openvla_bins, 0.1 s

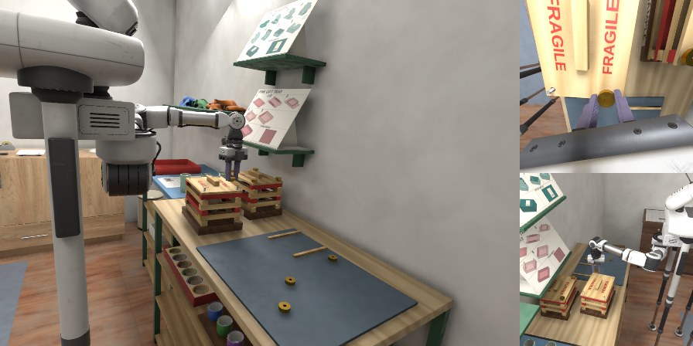R -110 18 1149, -9 97 21, 69 -9 72, 28. Base. Camera 490, 9 -97 -21

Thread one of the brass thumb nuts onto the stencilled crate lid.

122 122 145 130 102 122 43 128 128 128
